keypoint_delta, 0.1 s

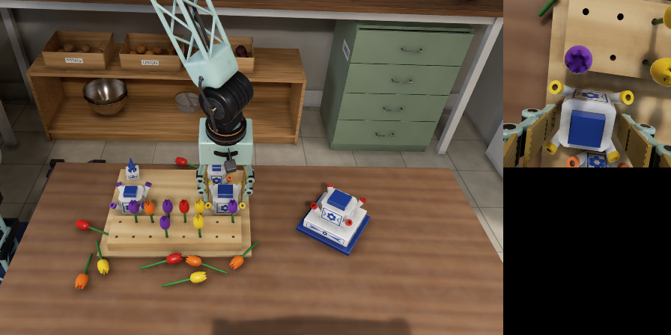R -30 812 810, -1 98 17, -100 0 -4, 86. Base. Camera 870, 3 66 75, 100 -5 0

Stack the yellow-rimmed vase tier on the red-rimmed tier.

R500500500473500499528500501 B500500500
